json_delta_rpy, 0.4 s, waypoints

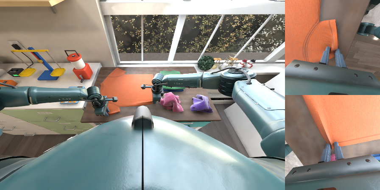R 466 -85 795, 0 1 -100, 100 0 0, 14. L 373 237 794, 0 0 -100, -100 -1 0, 19. Base. Head 0 54. Camera 101 0 1377, 58 0 -81, 0 -100 0

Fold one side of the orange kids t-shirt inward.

{"right": {"position": {"x": 4.6, "y": -0.6, "z": -2.1}, "grip": 0.08}, "left": {"position": {"x": 6.3, "y": 0.7, "z": -2.1}, "rotation": {"roll": 0.3, "pitch": 0.3, "yaw": 0.0}, "grip": 0.10}}
